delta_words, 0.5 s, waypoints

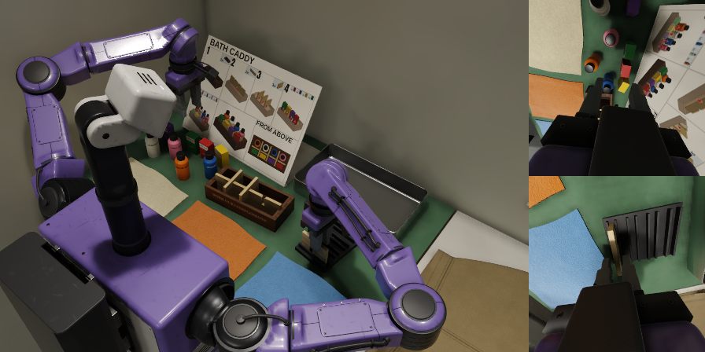R 130 981 771, 0 100 0, 73 0 68, 20. L -207 860 1139, 0 100 0, 64 0 77, 45. Base. Camera 1062, 0 70 71, 100 0 0

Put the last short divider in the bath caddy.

R down 24 tipaway 0 L up 1 tipaway 0 B500500500
